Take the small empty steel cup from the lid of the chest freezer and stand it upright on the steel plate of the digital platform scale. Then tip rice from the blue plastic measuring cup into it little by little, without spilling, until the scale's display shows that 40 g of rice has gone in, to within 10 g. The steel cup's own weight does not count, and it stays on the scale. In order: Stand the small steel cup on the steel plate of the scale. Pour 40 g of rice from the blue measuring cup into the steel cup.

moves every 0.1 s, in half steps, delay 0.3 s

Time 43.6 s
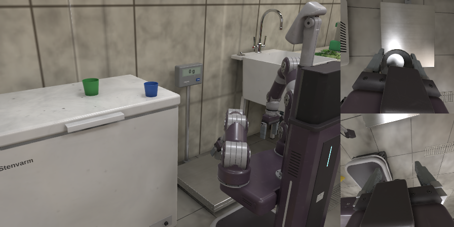C521 R642677631499600500582501557094e642567585 L575723663476583551591500542071e579629582

R499528498e500530500 L499528498e500530500
R500528500e501530502 L500528497e501530502
R502526499e500530500 L500528497e503530500
R500526497e502530499 L500526500e502530499
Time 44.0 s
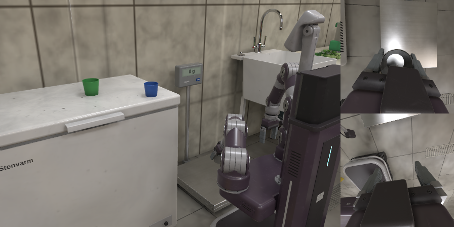C521 R642684631499600500582501557094e642573585 L575729663476583551591500542071e579636581

R499530498e500530503 L500528500e500532500
R499528498e501528502 L499526498e501530502
R499524498e502528499 L499524498e502526499
R499526498e500530500 L499526498e502528499
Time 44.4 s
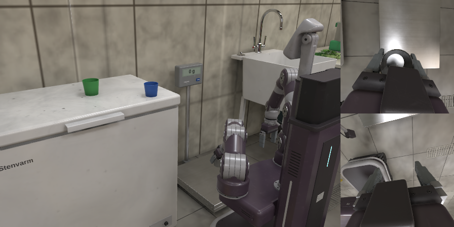C521 R642691631499600500582501557094e642580585 L575736663476583551591500542071e579643581

R500528500e501530502 L502526499e503530500
R502526499e502528499 L502524499e503528500
R500520497e501526494 L500520500e502524499
R499514498e500524493 L499514498e500518500
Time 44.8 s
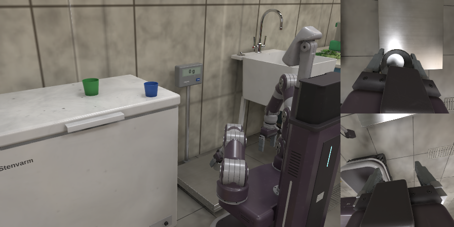C521 R641697631499600500582501557094e642586585 L575742663476583551591500543071e579649581

R500506500e499514496 L499506498e502510499
Re501504502 Le501504502
Re501500502 Le501502502
R499500498
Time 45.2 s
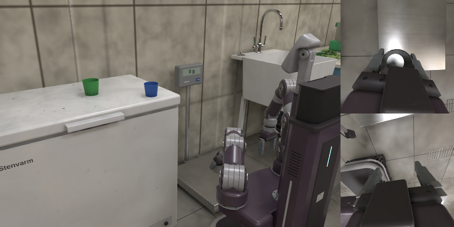C521 R642701631499600500582501557094e642592584 L575747663476583551591500542071e579654581

hold
hold
R499500498e501502502 L500500500e503502500
R499508498e501508502 L500506500e503510500
R502520499e501520502 L502518499e502522499
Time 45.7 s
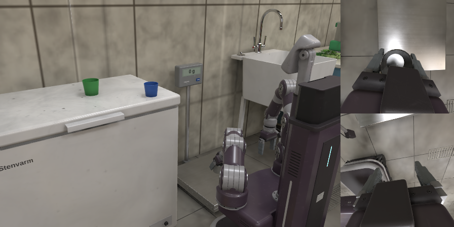C521 R642701631499600500582501557094e642593584 L575747663476583551591500542071e579654581

R502530499e501530504 L502530499e502532499
R499538498e501532509 L499538498e501538502
R499534498e500530507 L499534498e501534502
R500526500e501528502 L500524500e502528499
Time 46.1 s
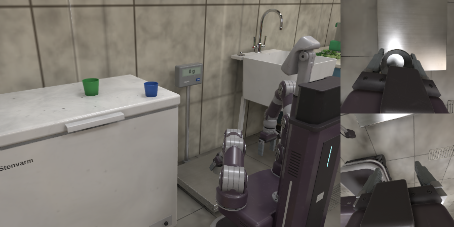C521 R642704631499600500582501557094e642595584 L575749663476583550591500543071e580657581

R500524500e500528500 L500522500e502528499
R499528498e501528502 L499528498e501530502
R499528498e501528502 L499528498e501530502
R500526497e500528500 L500524500e502528499
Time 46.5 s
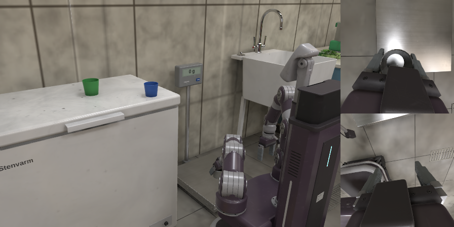C521 R642712631499600500582501557094e642602585 L575757663476583551591500543071e580664582

R502524499e502528499 L500524500e502528499
R500524500e500528500 L500526497e502528499
R499524498e500528500 L500524497e502526499
R499524498e500528500 L500524500e501526502
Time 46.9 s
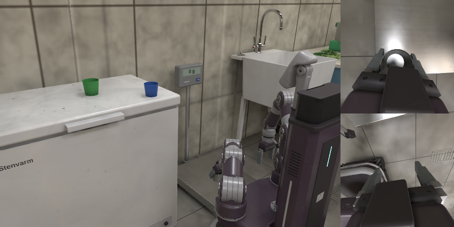C521 R642718631499600500582501557094e642608586 L575763663476583551591500542071e579671582

R500526500e500528500 L500524500e501528502
R500528500e501530502 L500528500e502530499
R500526500e500528500 L500524500e502528499
R499526498e500528500 L499526498e502528499
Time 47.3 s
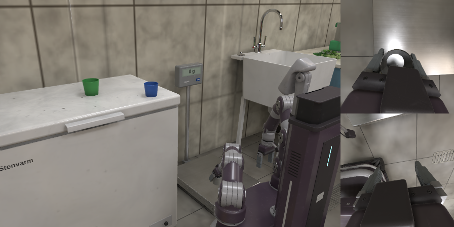C521 R642724631499600500582501557094e642614585 L575769663476583551591500542071e580677582

R499526498e501528502 L500526500e502528499
R502526499e501528502 L499526498e503528500
R502524499e500528500 L500522500e502526499
R499526498e500528500 L500524500e502528499
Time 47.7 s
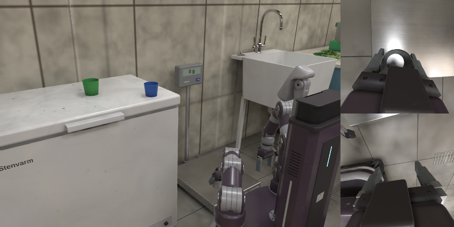C521 R642730631499600500582501557094e642621585 L575775663476583551591500542071e579683582

R499526498e500528500 L502526499e503528500
R500524500e500528500 L502524499e503526500
R500518500e501524494 L500516500e502522499
Re500518493 L500506500e500512497
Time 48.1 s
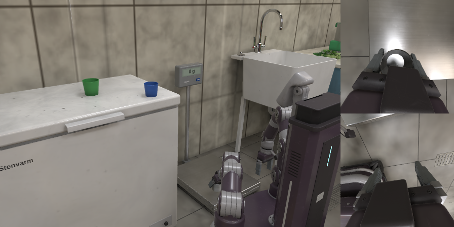C521 R642737631499600500582501557094e642627585 L575782663476583551591500542071e579689581

hold
hold
hold
hold
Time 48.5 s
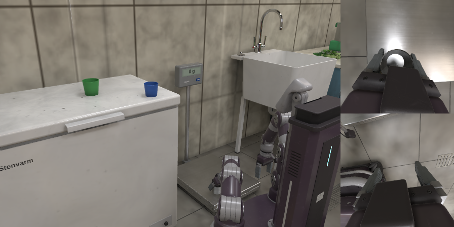C521 R642741631499600500582501557094e642632584 L576786663476583551591500542071e579694581

hold
L499502498
L499508498
L500510500
L500510500
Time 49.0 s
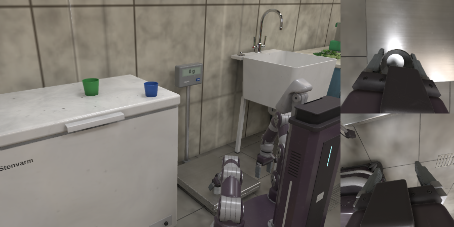C521 R642741631499600500582501557094e642632584 L576786663476583551591500542071e580694581

L499510498
L500508500
L500508500
L500508500
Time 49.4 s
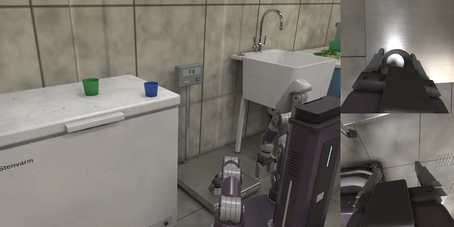C521 R642741631499600500582501557094e642632584 L575788663476583551591500543071e580696582

L499510498
L499498498
hold
L500498500
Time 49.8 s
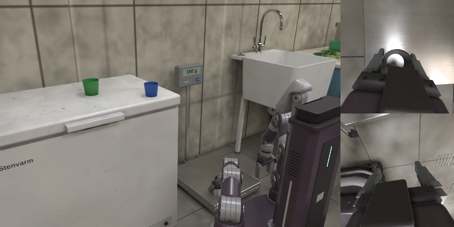C521 R642741631499600500582501557094e642632584 L575790663476583551590500543071e580698582

hold
hold
hold
L500496500
